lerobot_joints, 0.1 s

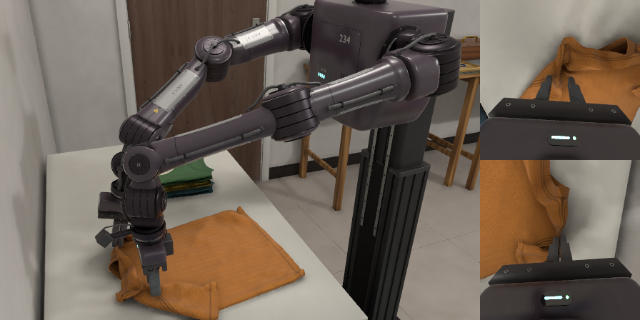R joints 82 -2 -124 36 -52 11 56, 674 -74 29, 24 0 -97, 96 -14 24, 2. L joints 78 -5 -116 19 -69 18 116, 633 111 32, 0 0 -100, -9 -100 0, 32. Torso joints 756. Base. Camera 774 839 685, -38 -81 -44, -91 42 1
{"right_j1.pos": 81.7, "right_j2.pos": -2.0, "right_j3.pos": -124.2, "right_j4.pos": 35.6, "right_j5.pos": -51.6, "right_j6.pos": 10.9, "right_j7.pos": 56.4, "right_grip.pos": 2, "left_j1.pos": 77.8, "left_j2.pos": -4.8, "left_j3.pos": -115.7, "left_j4.pos": 19.4, "left_j5.pos": -69.1, "left_j6.pos": 17.9, "left_j7.pos": 115.5, "left_grip.pos": 29, "t1.pos": 755.7, "forward.pos": 0.0, "left.pos": 0.0, "turn_left.pos": 0.0}

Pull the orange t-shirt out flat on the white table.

{"right_j1.pos": 81.7, "right_j2.pos": -2.0, "right_j3.pos": -124.2, "right_j4.pos": 35.7, "right_j5.pos": -51.5, "right_j6.pos": 10.7, "right_j7.pos": 56.4, "right_grip.pos": 1, "left_j1.pos": 77.3, "left_j2.pos": -5.0, "left_j3.pos": -116.0, "left_j4.pos": 18.9, "left_j5.pos": -68.7, "left_j6.pos": 18.1, "left_j7.pos": 115.4, "left_grip.pos": 29, "t1.pos": 755.7, "forward.pos": 0.1, "left.pos": 0.0, "turn_left.pos": 0.0}
